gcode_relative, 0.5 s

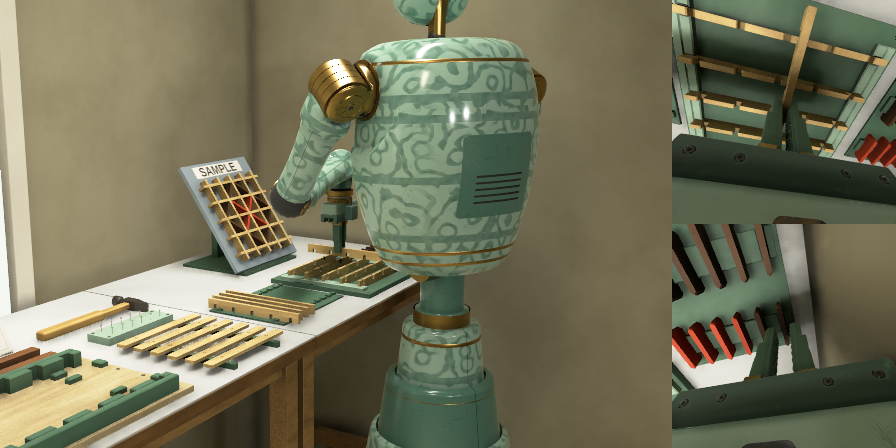R 484 -292 46, 5 -8 -100, 47 -88 9, 16. L 405 14 70, -1 1 -100, 47 -88 -1, 6. Base. Camera -1448 1177 569, 83 -52 -20, -53 -85 0

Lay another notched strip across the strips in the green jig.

T2 G91 G1 X33.5 Y-71.7 Z-13.3 A0.0 B0.0 C0.0 S0.0
